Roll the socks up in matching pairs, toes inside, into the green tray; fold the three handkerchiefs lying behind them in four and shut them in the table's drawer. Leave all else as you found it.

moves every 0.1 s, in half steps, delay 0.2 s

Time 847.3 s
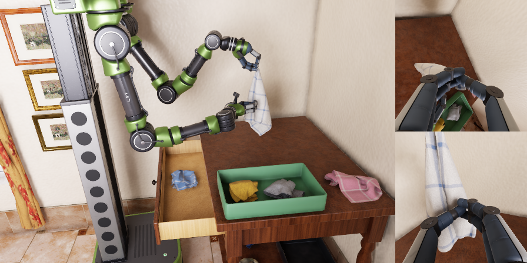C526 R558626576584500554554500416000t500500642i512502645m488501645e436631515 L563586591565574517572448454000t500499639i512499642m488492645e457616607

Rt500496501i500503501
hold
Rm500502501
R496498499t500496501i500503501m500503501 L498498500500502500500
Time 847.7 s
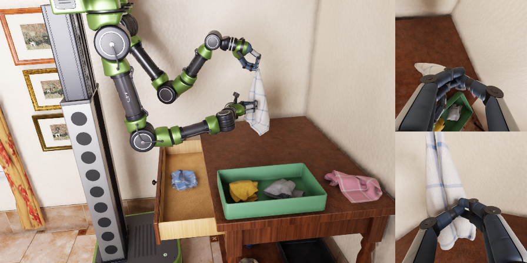C526 R558626576584500554554500416000t500498643i512503645m488503646e436631515 L563586591565574517572448454000t500499639i512499642m488492645e457616607

R492500497t500489503i500510502m500510502 L498498502502504500500
R489500492500498498500t500480503i500518502m500519502 L500498502504510501500
R486502488500496498500t500480502i500519501m500520501 L499498504508514501500
R482504485500494498500i500513500m500514500 L499498504510518501500
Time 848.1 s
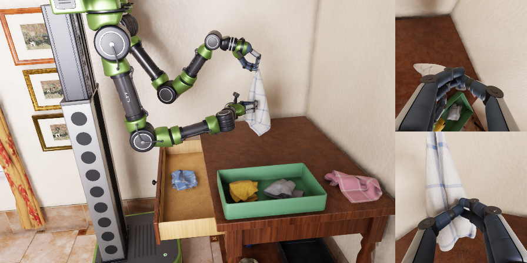C526 R558626575584500554554500416000t500494643i512506646m488505646e436631515 L563586591565574517572448454000t500499639i512499642m488492645e457616607

R476508482500494500500t500494500m500507500 L499498504512522502500
R475510480500494500500i500502500m500502500 L501498504512526502500
R472510482500494500500 L501498504514530502500
R474512482500492500500t500501500 L503496505514530502500
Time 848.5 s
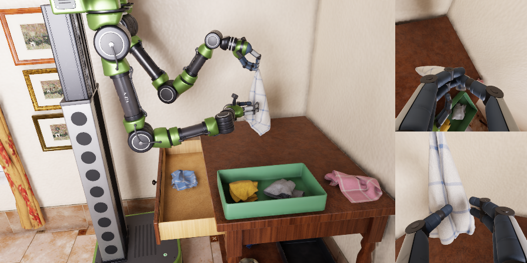C526 R556627573583500556556500417032t500475645i512524647m488524647e434631515 L564586591566574515568451445000t500499639i512499642m488492645e458616608

R474514484500492500500m500499499 L503498505514532504500
R476514486500492500500i500499499 L503498505514530504500
R475516488500492500500 L501498504514532504500
R477516491 L501498504514532502500
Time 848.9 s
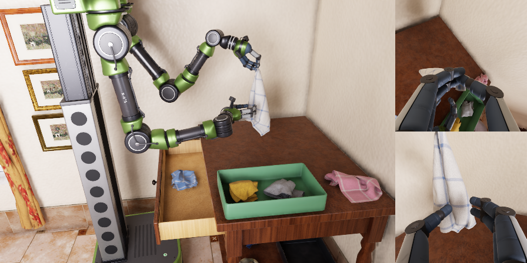C526 R552629570580500559559500420032t500475645i512524647m488524647e432632514 L564585591567574510559456432000t500499639i512499642m488492645e459615611

R477518493500492498500 L501496506514532502500
R478518497500492498500 L503496507514530502500
R480520497500490500500 L503496507516530502500
R480520499500490500500 L503498505516530504500
